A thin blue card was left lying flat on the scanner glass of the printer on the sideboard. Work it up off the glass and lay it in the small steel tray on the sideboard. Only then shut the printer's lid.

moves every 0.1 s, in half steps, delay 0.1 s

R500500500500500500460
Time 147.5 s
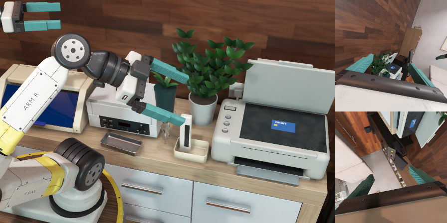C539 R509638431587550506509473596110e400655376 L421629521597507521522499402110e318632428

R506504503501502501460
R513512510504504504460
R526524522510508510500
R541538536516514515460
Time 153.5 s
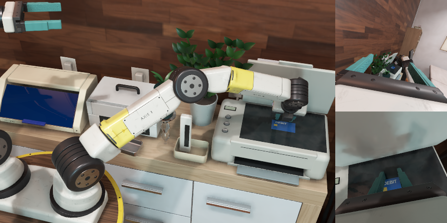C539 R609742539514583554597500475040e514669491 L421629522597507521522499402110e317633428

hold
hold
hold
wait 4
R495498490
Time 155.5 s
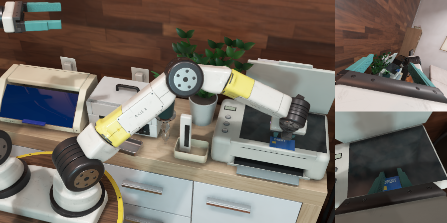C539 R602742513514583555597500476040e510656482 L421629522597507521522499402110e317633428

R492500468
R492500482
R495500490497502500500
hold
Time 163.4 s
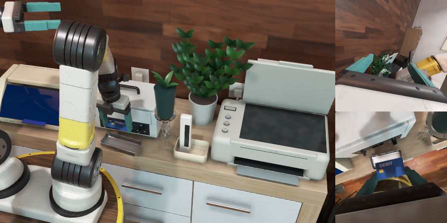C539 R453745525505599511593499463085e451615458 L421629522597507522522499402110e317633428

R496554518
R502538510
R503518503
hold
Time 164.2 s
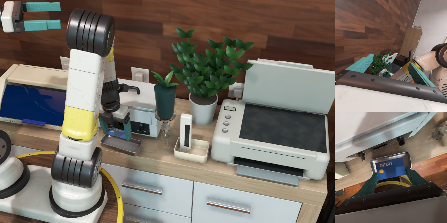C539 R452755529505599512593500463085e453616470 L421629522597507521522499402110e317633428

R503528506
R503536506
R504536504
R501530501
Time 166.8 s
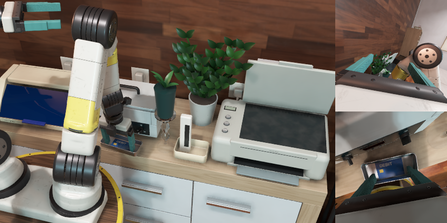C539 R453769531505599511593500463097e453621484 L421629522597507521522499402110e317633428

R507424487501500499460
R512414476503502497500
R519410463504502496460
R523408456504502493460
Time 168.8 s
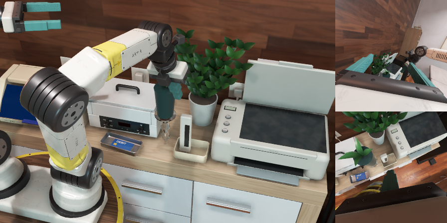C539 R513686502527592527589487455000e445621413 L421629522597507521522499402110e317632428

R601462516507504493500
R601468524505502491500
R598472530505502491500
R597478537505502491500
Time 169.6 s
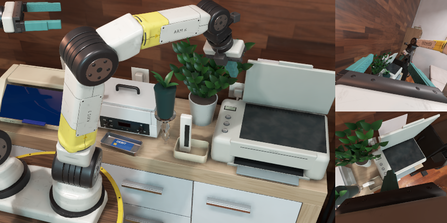C539 R557675516537587533586482451000e458616451 L421629522597507522522499402110e317633428

R596488550505502491500
R596490550505502491500
R596490550507502493500
R596490547507504493500
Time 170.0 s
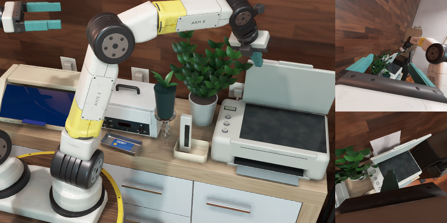C539 R579673527541584536584480450000e470623476 L421629522597507522522499402110e317633428

R593492550507504493500
R583500549508502491500
R571510548507502493500
R549522544
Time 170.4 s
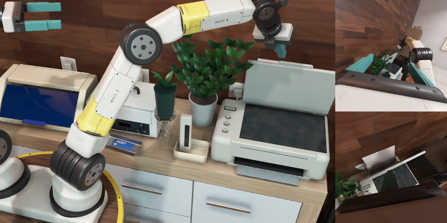C539 R598672538546580538582478447000e486636487 L421629522597507522522499402110e317633428

R531534543503500497500
R517540541
R509542537
R505536530
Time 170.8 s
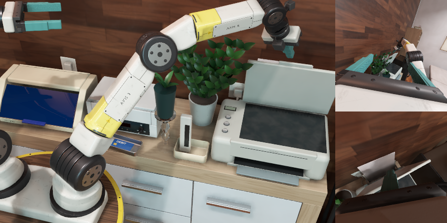C539 R605680548547579539582478447000e492643492 L421629522597507521522499402110e317633428

R505526521
R500512508
R499500501
hold
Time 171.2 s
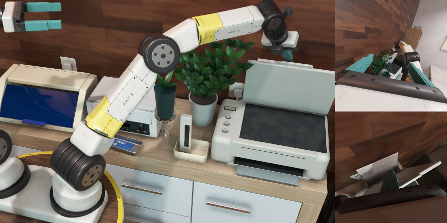C539 R606685552547579539582478447000e492645494 L421629522597507521522499402110e317633428

R497498497
hold
R497498494
R492504479e489490500
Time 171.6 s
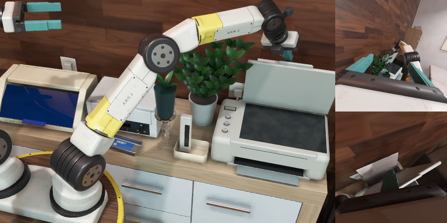C539 R606685552547579539582477447000e492645494 L421629522597507521522499402110e317633428

R485512458499500501500
R477518434497500503500
R474526417497500503500
R474536412496500504500
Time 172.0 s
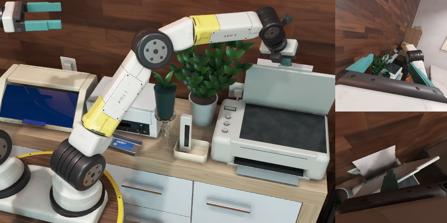C539 R603689541546580539582478447000e488640491 L421629522597507521522499402110e317633428

R475542413495500506500
R477550417495500506500
R477556420495500506500
R480564428496500507500
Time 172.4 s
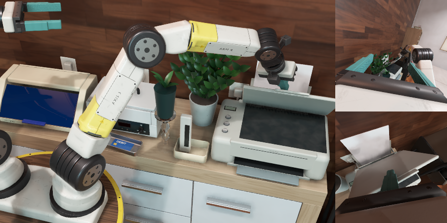C539 R598701521543583536583479448000e483631480 L421629522597507521522499402110e317633428

R481570438496500507500
R484574444495500506500e508504497
R486574454496500504500
R489570465496502504500
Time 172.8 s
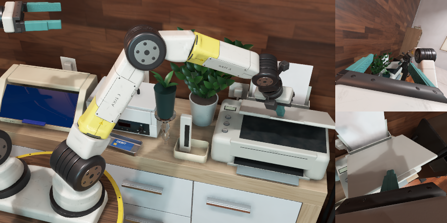C539 R595718509539586533584481449000e485631478 L421629522597507521522499402110e317633428

R491564472496502504500
R491558478496500504500
R492550482496500504500
R495538487497500503500
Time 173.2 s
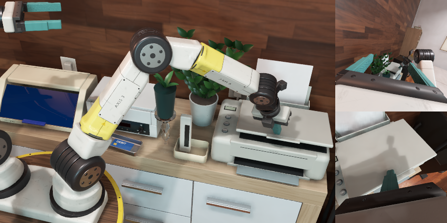C539 R593731504537588530584483449000e489634478 L421629522597507521522499402110e317633428

R497528494
R497518497
R497512500
R497508500
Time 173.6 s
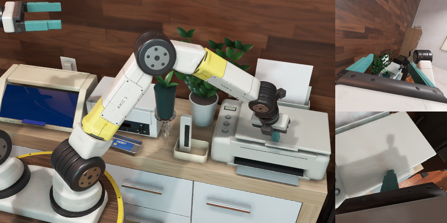C539 R593736503536588530584483449000e490636479 L421629522597507521522499402110e317633428

R497506500
R499504499
R499504499
R499502499
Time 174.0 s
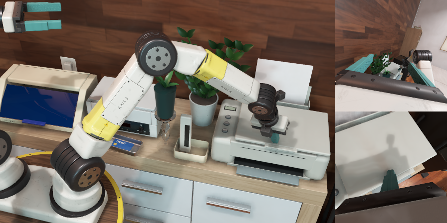C539 R593738504536588530584483449000e491636479 L421629522597507521522499402110e317633428

R499502499
hold
R499502499
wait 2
R496486496
R493466493500500500540
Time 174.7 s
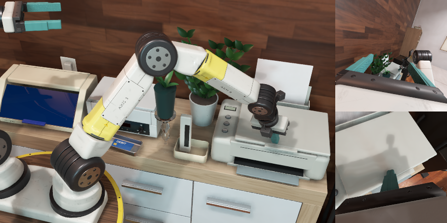C539 R593737503536588530584483449000e491636479 L421629522597507521522499402110e317633428

R486440489500500500540
R478424485500500500540
R477420481500500500540e460468484
R475422479500500500540e461472483
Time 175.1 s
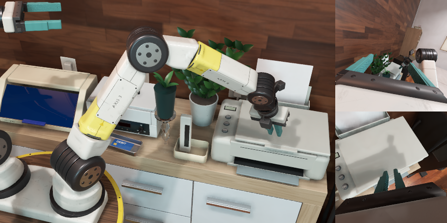C539 R590725501536588530584483449030e485631476 L421629522597507521522499402110e317633428

R477432481500500500540
R480444484500500500540
R486460489500500500531
R491474492
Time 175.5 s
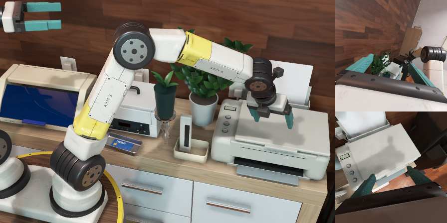C539 R585710497537588530584483449110e477625470 L421629522597507521522499402110e317633428

R494486495
hold
hold
hold
R499498499
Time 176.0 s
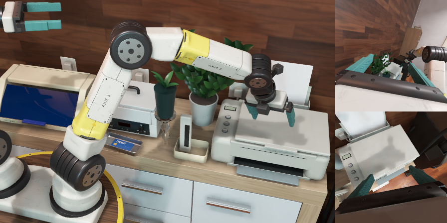C539 R585709497536588530584483449110e476624470 L421629522597507521522499402110e317633428

hold
hold
R496496499
hold
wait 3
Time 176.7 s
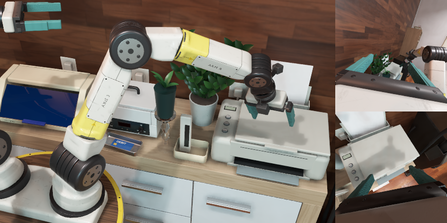C539 R585708497536588530584483449110e476624470 L421629522597507521522499402110e317633428

R499498499
hold
hold
hold
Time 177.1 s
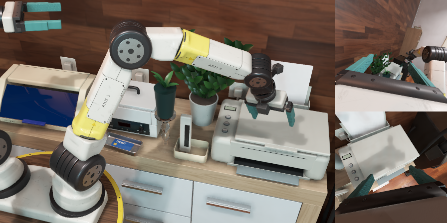C539 R585708497536588530584483449110e476624470 L421629522597507521522499402110e317633428

hold
hold
hold
hold
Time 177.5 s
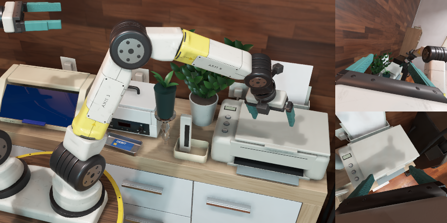C539 R585708497536588530584483449110e476624470 L421629522597507521522499402110e317633428

done
